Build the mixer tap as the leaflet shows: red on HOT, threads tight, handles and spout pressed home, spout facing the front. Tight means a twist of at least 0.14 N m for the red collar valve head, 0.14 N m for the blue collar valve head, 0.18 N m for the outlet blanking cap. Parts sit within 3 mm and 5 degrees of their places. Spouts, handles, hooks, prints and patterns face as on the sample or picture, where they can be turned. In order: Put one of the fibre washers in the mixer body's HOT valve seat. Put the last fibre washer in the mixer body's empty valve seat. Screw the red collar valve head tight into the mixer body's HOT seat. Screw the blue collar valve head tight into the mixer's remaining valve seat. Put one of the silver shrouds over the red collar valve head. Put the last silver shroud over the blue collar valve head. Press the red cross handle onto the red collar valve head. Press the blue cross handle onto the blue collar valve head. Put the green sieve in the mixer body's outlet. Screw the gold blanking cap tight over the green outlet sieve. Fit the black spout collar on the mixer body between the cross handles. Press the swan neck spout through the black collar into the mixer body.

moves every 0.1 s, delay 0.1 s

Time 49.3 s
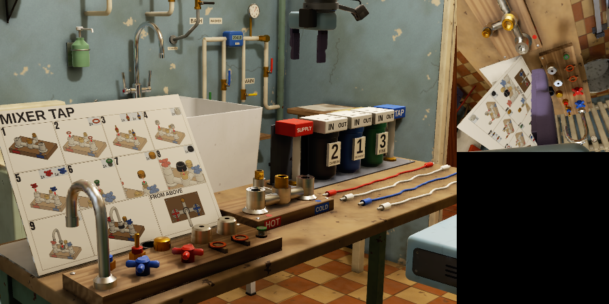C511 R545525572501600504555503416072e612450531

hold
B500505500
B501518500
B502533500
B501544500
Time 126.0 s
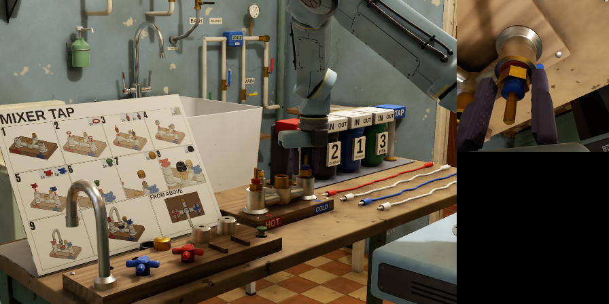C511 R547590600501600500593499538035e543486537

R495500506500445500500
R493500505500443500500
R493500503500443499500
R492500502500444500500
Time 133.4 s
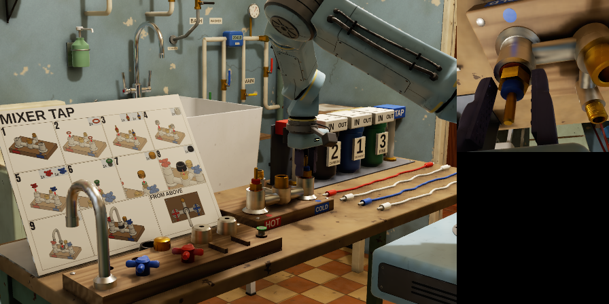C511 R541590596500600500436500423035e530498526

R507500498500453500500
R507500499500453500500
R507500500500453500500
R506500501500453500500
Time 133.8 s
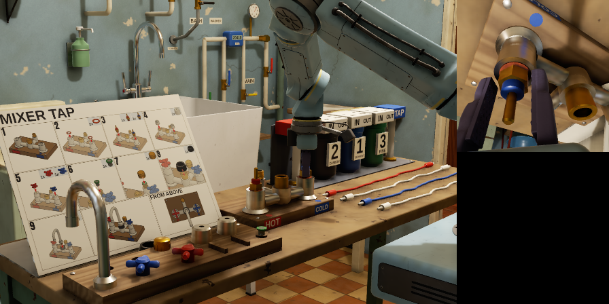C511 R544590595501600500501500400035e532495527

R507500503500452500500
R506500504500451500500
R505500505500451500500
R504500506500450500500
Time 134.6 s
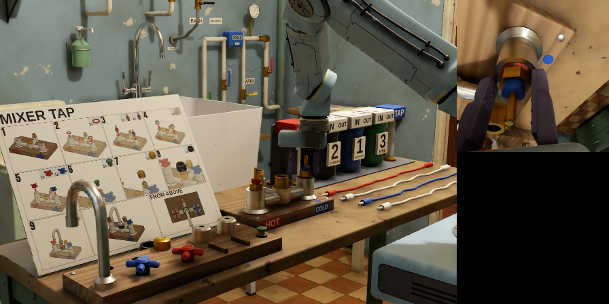C511 R547590598501600500598499482035e539489534

R497500508500446500500
R496499507500445500500
R495500506500444499500
R493500505500444499500
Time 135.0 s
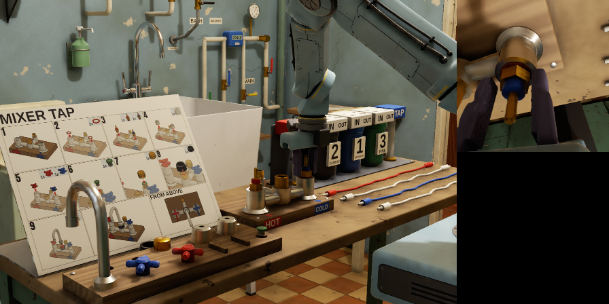C511 R547590602500600500575500566035e543487539

R492500503499443500500
R493500502499444500500
R492500500500443500500
R492500498500444500500e507494504
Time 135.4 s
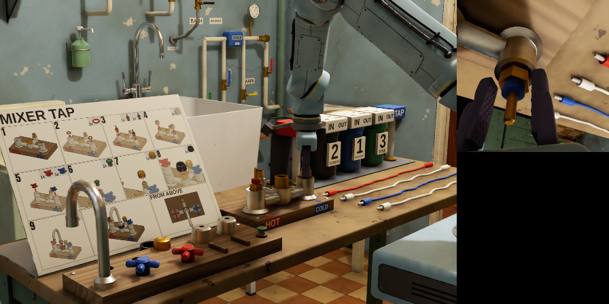C511 R544590603501600500500500600035e547485542

R493500496500443500500
R494501495500444499500
R495500494500444499500
R496499493500444500500
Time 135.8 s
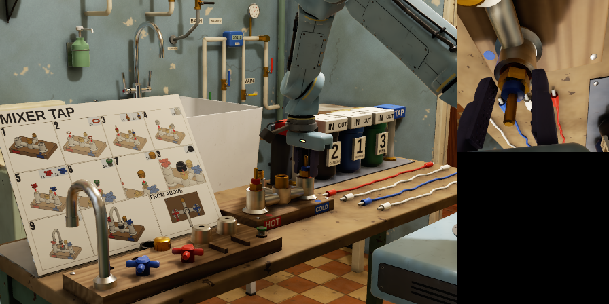C511 R540590602501600500425500567035e551482544

R498500492499444500500
R500500493499453500500
R503500495500465500500
R504500498501480500500e511495505
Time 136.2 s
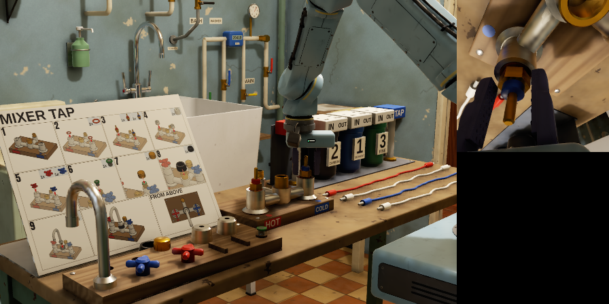C511 R539590599500600499400500493035e557478547

hold
R500500500500499500500
hold
R500500500500500500479
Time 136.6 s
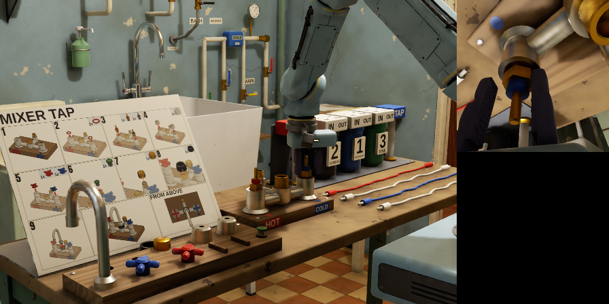C511 R540590598500600500403500475035e560477549

hold
hold
hold
hold
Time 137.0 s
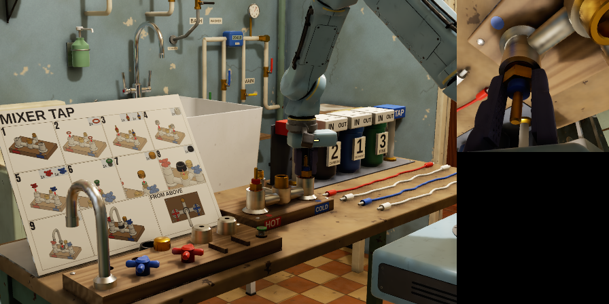C511 R541590598500600500403500475023e560477549

hold
hold
hold
R499500502499523500500
R500500504499546500500
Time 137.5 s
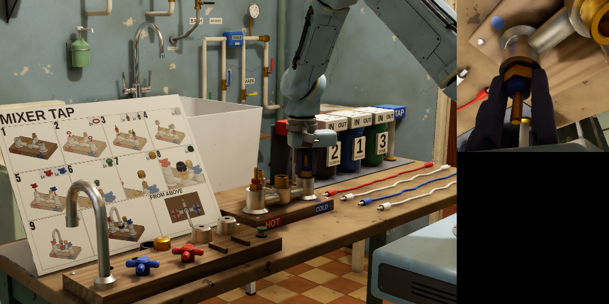C511 R541590598500600500403500475023e560477549

R501500505499556500500
R502500505500556500500
R503500504500556500500
R504500504500556500500
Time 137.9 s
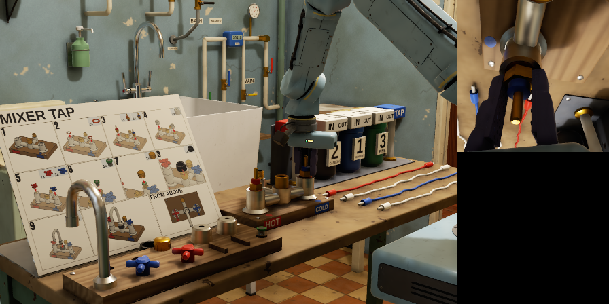C511 R541590600501600500408501539023e554480546

R505500503500555500500
R505500502500556500500
R505500501500556500500
R506500500500556500500
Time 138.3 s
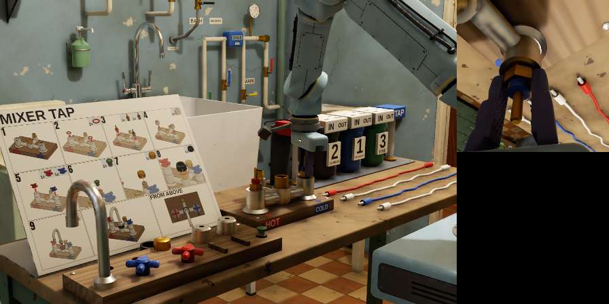C511 R543590602501600499467501594023e549483543

R505500498500556500500
R505500497500556500500
R504500496500555500500
R504500496500554500500
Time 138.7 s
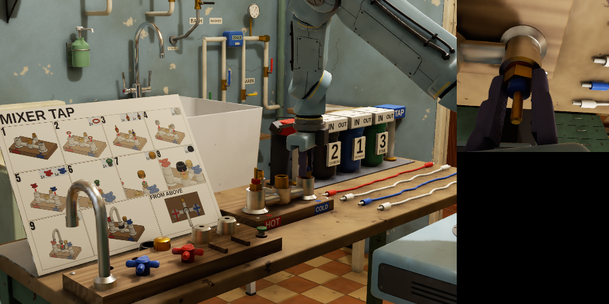C511 R545590602501600499548501588023e544486540

R503500495500554500500
R502500495500553499500
R501500494500552499500e485511487
R500500494501551499500e486511487
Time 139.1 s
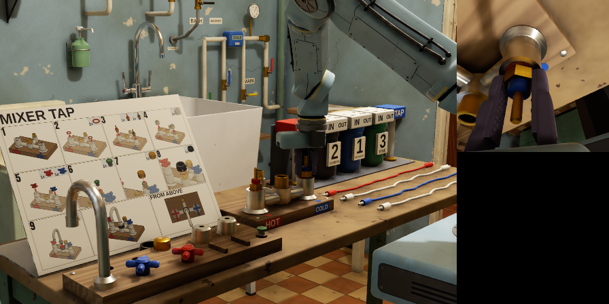C511 R546590599500600499599500516023e540488536

R499500495500551499500e489509489
R498500495500551500500
R497500496500550499500
R496500496500549499500
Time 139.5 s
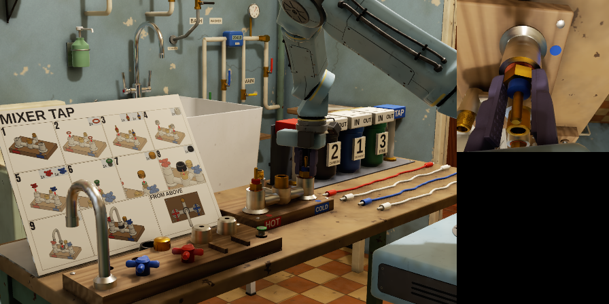C511 R546590597500600499582500442023e536492532

R496500497500549499500
R495500498500548499500
R495500498500549499500
R495500499500549499500
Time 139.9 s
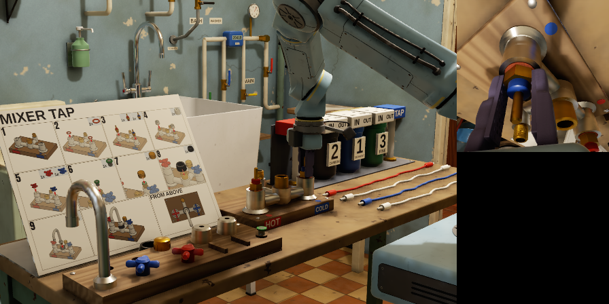C511 R544590596500600499522499403023e533494529

R495500500500549499500e493508496
R495500501500548499500e493509497
R496500502500548500500e495508498
R496500503500548500500e494510498
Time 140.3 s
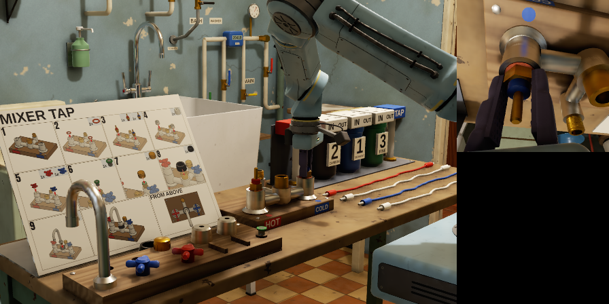C511 R542591597500600500452500413023e531497528

R497500503500549499500e493511498
R498500503500547500500
R499500502500531500500
hold
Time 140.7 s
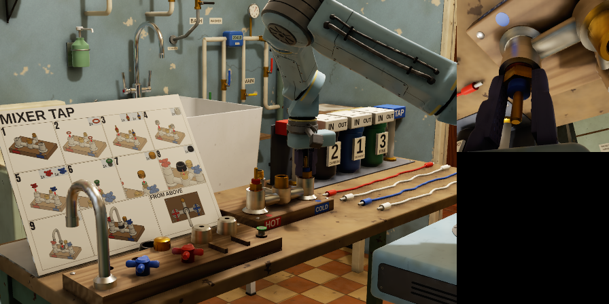C511 R541591598500600500409500458023e529501527

R500500499499502500500
hold
hold
R500500499500500500512
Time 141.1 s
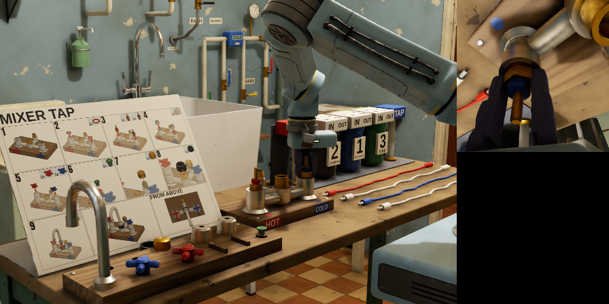C511 R541591598500600500403500476023e529501527

hold
hold
hold
R500500500499499500500
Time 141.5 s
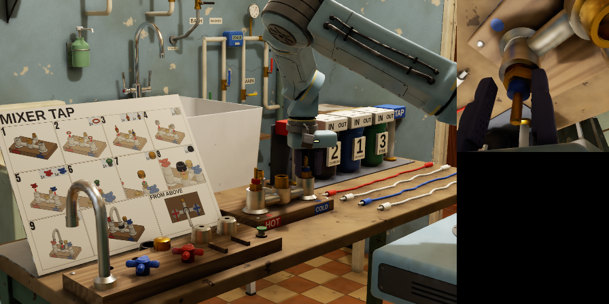C511 R541591598500600500403500476035e529501527

R498500499500491500500
R497500497500481500500
R498500494500468500500e499499495
R502500494500459500500e502495497
